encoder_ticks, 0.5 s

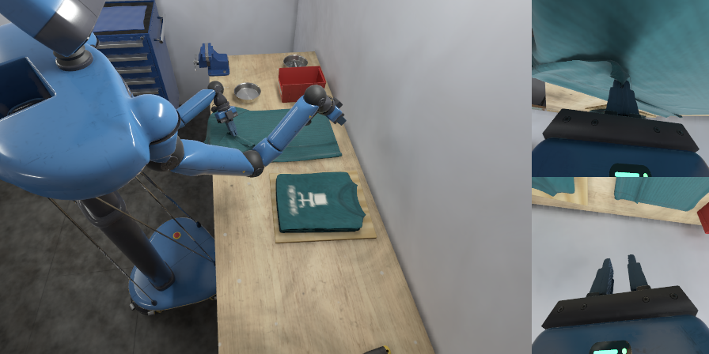R joints 10 43 92 -2 -92 2, 744 -340 1176, 65 -15 -74, 22 98 0, 28. L joints -1 18 87 37 -104 -85, 529 74 921, -5 -59 -81, 100 -10 1, 3. Torso joints 725. Base. Camera -82 -768 1991, 41 41 -81, 73 -68 3
2161,2533,3090,2024,999,2069,28,2033,2248,3044,2475,861,1086,3,725,0,0,2048

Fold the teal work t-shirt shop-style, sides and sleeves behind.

2161,2533,3090,2024,999,2070,28,2050,2254,3023,2484,868,1079,3,725,0,0,2048
